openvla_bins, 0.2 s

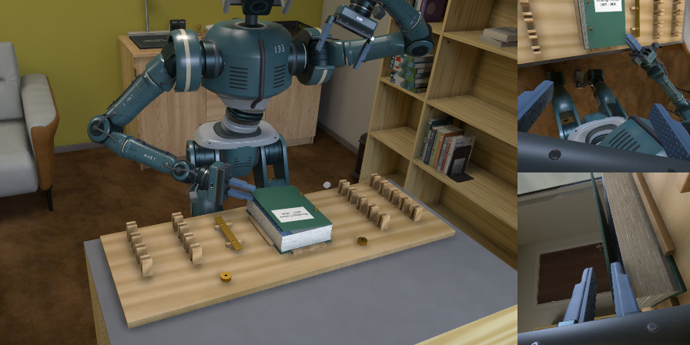R -23 55 1336, 91 27 -30, -11 88 46, 18. L 217 -318 1321, -41 89 22, -89 -35 -29, 110. Base. Camera 1609, 6 -88 -48

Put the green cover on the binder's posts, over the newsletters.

113 122 132 128 128 128 43 128 128 128 128 128 128 255 128 128 128
